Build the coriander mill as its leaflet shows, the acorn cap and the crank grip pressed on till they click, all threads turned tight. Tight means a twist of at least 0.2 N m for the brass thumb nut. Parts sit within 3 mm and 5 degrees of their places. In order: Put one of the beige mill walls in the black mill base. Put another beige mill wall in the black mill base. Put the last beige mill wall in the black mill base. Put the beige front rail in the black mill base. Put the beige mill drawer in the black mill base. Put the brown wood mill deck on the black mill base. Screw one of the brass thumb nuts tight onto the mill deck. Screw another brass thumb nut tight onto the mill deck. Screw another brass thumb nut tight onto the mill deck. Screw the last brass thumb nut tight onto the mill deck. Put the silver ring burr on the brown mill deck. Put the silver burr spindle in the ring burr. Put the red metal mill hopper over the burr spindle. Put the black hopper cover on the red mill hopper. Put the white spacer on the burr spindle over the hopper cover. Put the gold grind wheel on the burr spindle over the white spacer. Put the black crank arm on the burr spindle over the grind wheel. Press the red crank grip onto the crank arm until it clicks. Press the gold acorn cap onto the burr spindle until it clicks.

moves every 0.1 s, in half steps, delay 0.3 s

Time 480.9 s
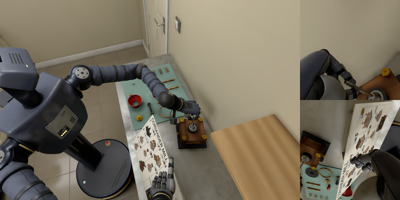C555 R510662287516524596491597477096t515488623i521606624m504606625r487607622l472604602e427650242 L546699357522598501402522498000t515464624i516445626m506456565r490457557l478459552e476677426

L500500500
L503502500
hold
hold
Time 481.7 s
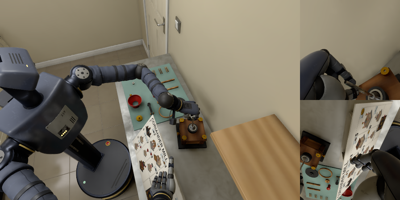C555 R510662287516524596491597477096t515488623i521606624m504606625r487607622l472604602e427650242 L546699357522598501402522498000t515464624i516445626m506456565r490457557l478459552e476677427

hold
hold
hold
hold
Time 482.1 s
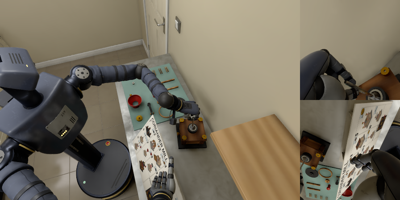C555 R510662287516524596491597477096t515488623i521606624m504606625r487607622l472604602e427650242 L546699357522598501402522498000t515464624i516445626m506456565r490457557l478459552e476677427

hold
L498502499
L498506499
L500510500e499498504
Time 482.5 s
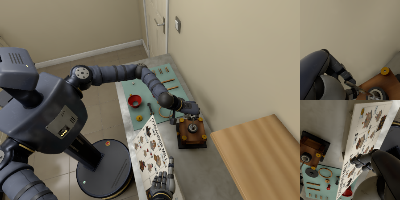C555 R510662287516524596491597477096t515488623i521606624m504606625r487607622l472604602e427650242 L546699357522598501402522498000t515464624i516445626m506456565r490457557l478459552e476677427

L500510500
L499506502
L499506502
L500504500
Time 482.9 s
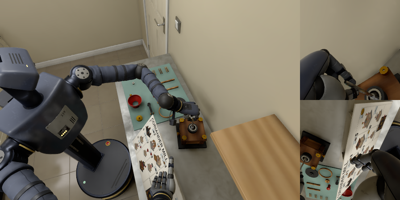C555 R510662287516524596491597477096t515488623i521606624m504606625r487607622l472604602e427650242 L546701357522598501402522498000t515464624i516445626m506456565r490457557l478459552e476677427

L500504500
hold
hold
hold
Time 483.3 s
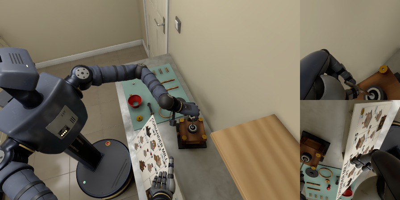C555 R510662287516524596491597477096t515488623i521606624m504606625r487607622l472604602e427650242 L546702357522598501402522498000t515464624i516445626m506456565r490457557l478459552e475678427

L503500500499500502500
L507500500498500506500
L512502501499500512500
L514502501499500512500
L512502501499500512500
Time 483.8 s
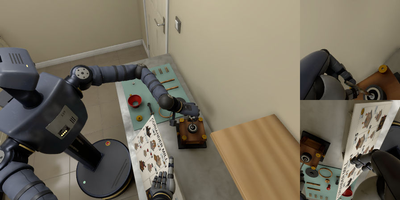C555 R510662287516524596491597477096t515488623i521606624m504606625r487607622l472604602e427650242 L546703357521598501402521497000t515464624i516445626m506456565r490457557l478459552e475678427

L507502500498500509500
L504500501
hold
hold
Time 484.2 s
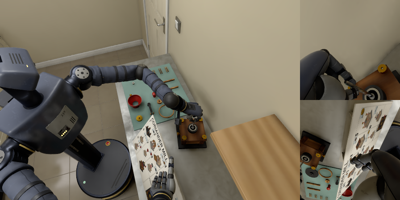C555 R510662287516524596491597477096t515488623i521606624m504606625r487607622l472604602e427650242 L549704357513599500401513497000t515464624i516445626m506456565r490457557l478459552e477677425

hold
hold
hold
L499502502
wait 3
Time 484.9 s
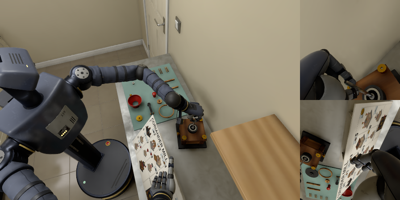C555 R510662287516524596491597477096t515488623i521606624m504606625r487607622l472604602e427650242 L549704357511599499401511497000t515464624i516445626m506456565r490457557l478459552e477677424

Lt501496499i501504499
Lt500501500i500501500
Lt500502500i500499500
Lt500503500i500498500
Lt500504500i499496500
Lt500506500i499491499m500500502r500500502l500500502
Lt500504500i499493499r500502504
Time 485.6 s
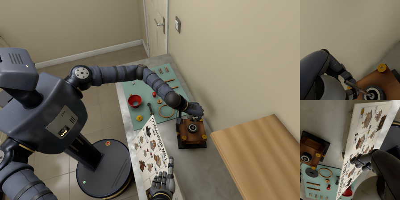C555 R510662287516524596491597477096t515488623i521606624m504606625r487607622l472604602e427650242 L549704358511599499401511497000t515465624i516444626m506456565r490457557l478459552e477677424

Lt500501500m500501507r500501504l500502505
Lr500499504
Lm500500505r500501505l501501504
Lm500500502
